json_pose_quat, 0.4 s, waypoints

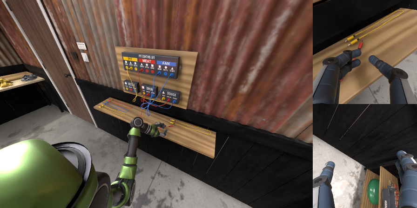R 383 -244 737, 85 -24 -47, 23 -63 74, 126, tips 0 -75 146, 12 74 147, -12 74 147. L 626 238 910, 81 -38 -45, -53 -79 -30, 16, tips 0 17 146, 12 -16 147, -12 -16 146. Base. Head 27 34. Camera 111 42 1515, 73 38 -57, 46 -89 0
{"right": {"position": [0.383, -0.244, 0.737], "rotation": [0.307, 0.803, 0.300, 0.414], "gripper": 0.126, "thumb": [0.000, -0.075, 0.146], "index": [0.012, 0.074, 0.147], "middle": [-0.012, 0.074, 0.147]}, "left": {"position": [0.626, 0.238, 0.910], "rotation": [0.024, 0.787, -0.324, 0.525], "gripper": 0.016, "thumb": [0.000, 0.017, 0.146], "index": [0.012, -0.016, 0.147], "middle": [-0.012, -0.016, 0.146]}, "base": [0.000, 0.000, 0.000], "head": [0.478, 0.600]}

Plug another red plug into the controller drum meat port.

{"left": {"position": [0.666, 0.239, 0.908], "rotation": [0.017, 0.792, -0.357, 0.496], "middle": [-0.012, -0.015, 0.146]}}
